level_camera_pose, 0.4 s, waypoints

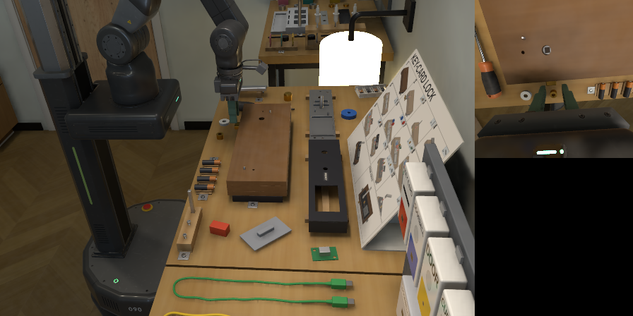R -59 641 1158, 0 100 0, -12 0 -99, 32. Camera 721, -4 56 83, 100 8 0
R485660539500600500488500401032

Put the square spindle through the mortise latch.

R479655518499600500488500401024
